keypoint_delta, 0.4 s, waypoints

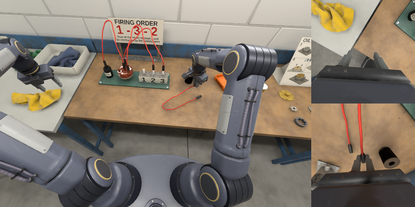R 254 615 551, 17 98 10, -52 0 85, 15. L -513 490 425, -6 99 14, 92 0 39, 66. Base. Head 0 56. Camera 699, 0 83 55, 100 0 0

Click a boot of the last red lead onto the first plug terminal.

R550432501394496456410495432 L500500500 B500500500
